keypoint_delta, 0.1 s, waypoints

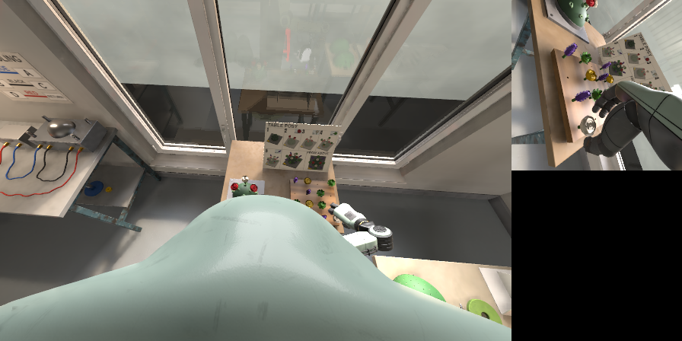R 427 883 221, 26 95 16, -55 0 84, 54, tips 19 20 148, 31 92 150, 8 93 150, -13 48 79. Base. Camera 943, 0 87 49, 100 0 0

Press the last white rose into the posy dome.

R500515499495499509505499494t500505500i500496500m500495500r500500500 B500500501
